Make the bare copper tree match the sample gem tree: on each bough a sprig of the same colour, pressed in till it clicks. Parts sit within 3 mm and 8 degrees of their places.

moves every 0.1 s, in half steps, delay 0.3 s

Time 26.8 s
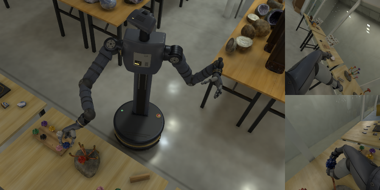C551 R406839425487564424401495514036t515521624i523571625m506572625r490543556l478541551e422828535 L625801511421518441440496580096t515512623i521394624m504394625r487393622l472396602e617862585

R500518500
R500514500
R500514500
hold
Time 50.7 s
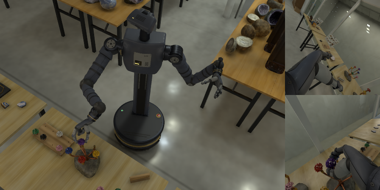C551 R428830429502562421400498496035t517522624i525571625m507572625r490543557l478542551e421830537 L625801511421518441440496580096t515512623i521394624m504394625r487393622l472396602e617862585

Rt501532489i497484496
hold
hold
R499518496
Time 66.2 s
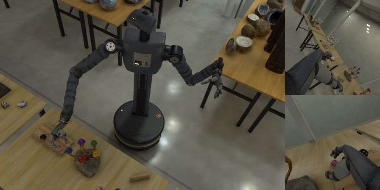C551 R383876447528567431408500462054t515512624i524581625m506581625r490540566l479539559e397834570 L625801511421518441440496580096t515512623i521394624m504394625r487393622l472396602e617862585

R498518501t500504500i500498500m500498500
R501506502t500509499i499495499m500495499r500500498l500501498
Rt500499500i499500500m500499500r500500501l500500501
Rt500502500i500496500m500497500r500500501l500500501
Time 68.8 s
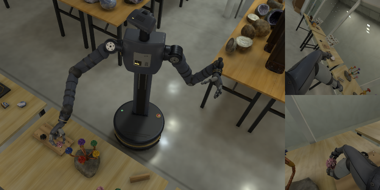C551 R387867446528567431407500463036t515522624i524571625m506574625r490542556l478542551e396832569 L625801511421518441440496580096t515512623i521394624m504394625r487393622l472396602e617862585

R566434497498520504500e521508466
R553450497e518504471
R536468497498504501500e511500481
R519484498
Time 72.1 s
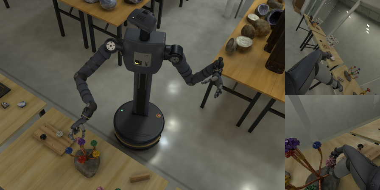C551 R416858447513565425403494478034t519524624i525572625m507573625r490543556l478542551e405839562 L625801512421518441440496580096t515512623i521394624m504394625r487393622l472396602e617862585

R500518497t499530490i497484496m499485496
R500506497
R500496497t499529491m499486496
R500490497
R500490500502500499500
Rt502529491i498486497
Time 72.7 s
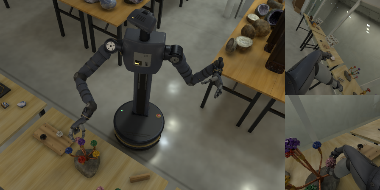C551 R416857447513566426403495478034t518523624i525572625m507573625r490543556l478542551e405839562 L625801511421518441440496580096t515512623i521394624m504394625r487393622l472396602e617862585

R500492500
hold
Rt503523494i498490498m500490497
R500496500t501508498i500497499m500496499
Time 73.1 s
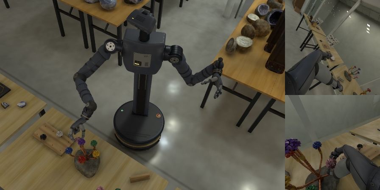C551 R416857447513567427402496479035t516522625i524571625m506573625r490543556l478542551e405839561 L625801511421518441440496580096t515512623i521394624m504394625r487393622l472396602e617862585

R500500500t500499500i500501500m500501500
Rt500498500i501502500m500502500
R501498502t501498500i500504500m500504500
R501490502t501497500i500505500m500504500
R499478506t500491500i500509500m501509500r500498504l500499504
R495470529t499493500m501506500r500499504l500499503e477484516
R490466556m501502500r500498507l501498506e463478537
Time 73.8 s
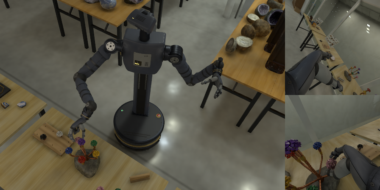C551 R416856447513567427402496478041t516519625i524573625m506576625r490543556l478542551e405838561 L625801511421518441440496580096t515512623i521394624m504394625r487393622l472396602e617862585

R486466574i499501500m500499500l500499503e458476553
R486468577r500500504l500500503e459474557
R488476563r500500502l500500502
R493484543r500500502
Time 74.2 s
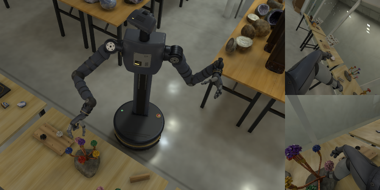C551 R415849454513567427402496479055t515512625i524581625m507582625r490541561l478540556e398835568 L625801511421518441440496580096t515512623i521394624m504394625r487393622l472396602e617862585

R498492520
R499498506t500501500r500500502l501500501
hold
hold
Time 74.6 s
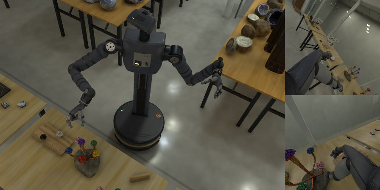C551 R413845466513566426402496478055t515512625i523581625m506581625r490541564l478540558e393831575 L625801511421518441440496580096t515512623i521394624m504394625r487393622l472396602e617862585

hold
hold
hold
hold
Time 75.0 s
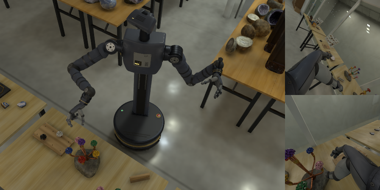C551 R413844467513567427402496478054t515512625i523581625m506581625r490541566l479540559e393831576 L625801511421518441440496580096t515512623i521394624m504394625r487393622l472396602e617862585

hold
hold
hold
hold
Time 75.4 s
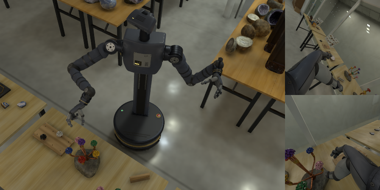C551 R413844466513567427402496478054t515512625i523581625m506581625r490541566l479540559e393831576 L625801511421518441440496580096t515512623i521394624m504394625r487393622l472396602e617862585

done
